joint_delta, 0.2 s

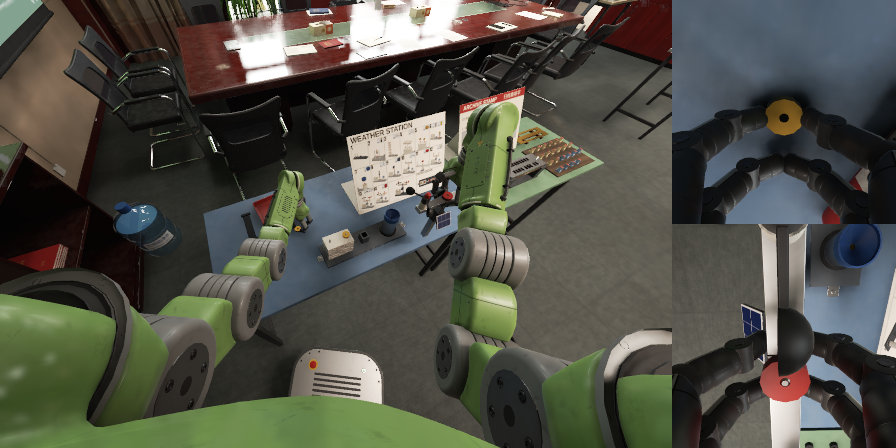R joints 10 20 73 19 121 147 80, 596 -287 273, -1 0 -100, 86 51 -1, 16, tips 19 -15 145, 18 17 145, -18 17 145, -18 -16 145. L joints 1 37 3 47 147 105 29, 623 212 14, 0 0 -100, 44 90 0, 20, tips 19 18 146, 18 -18 146, -18 -6 142, -18 6 142. Torso joints 752. Base. Camera 107 7 807, 56 6 -83, 10 -99 0

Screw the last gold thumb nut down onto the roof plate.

R500500502499499502499485t500538475i499447453m499448458r499551455 L500498501502500501500486t500484494i500521491m500508495r500491496 B500500500
